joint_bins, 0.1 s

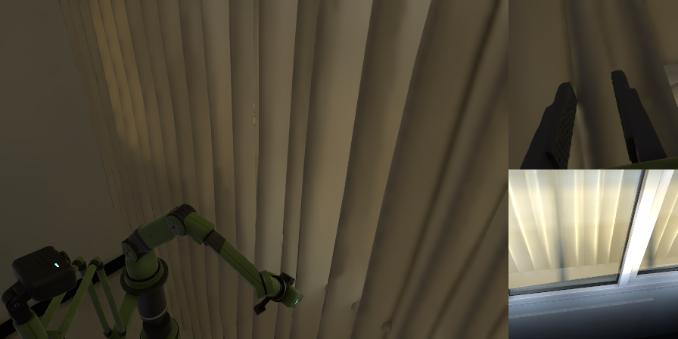R joints 33 43 74 25 74 -121, 524 -166 1029, 46 46 -76, -70 71 0, 34. Camera 383 -830 1892, 2 85 -52, 100 -2 0

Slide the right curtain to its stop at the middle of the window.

128 128 128 128 128 128 62
